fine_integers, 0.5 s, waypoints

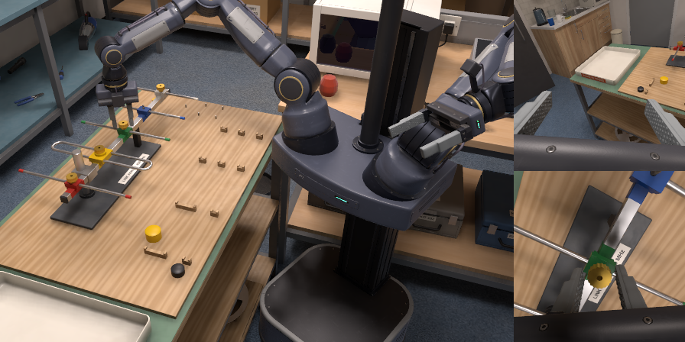R 414 -566 150, 0 0 -100, -83 56 0, 37. L 294 255 422, 84 -44 -31, -52 -81 -27, 110. Base. Camera 1077 577 972, -58 -53 -62, -68 73 1
41361,-56568,14950,14767,-27698,-16,3683,29450,25471,42171,22754,-9149,17726,11000,0,0,0

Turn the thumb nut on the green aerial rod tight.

41329,-56558,15014,27279,-15543,-17,3683,29455,25469,42165,22753,-9145,17731,11000,5,-3,2
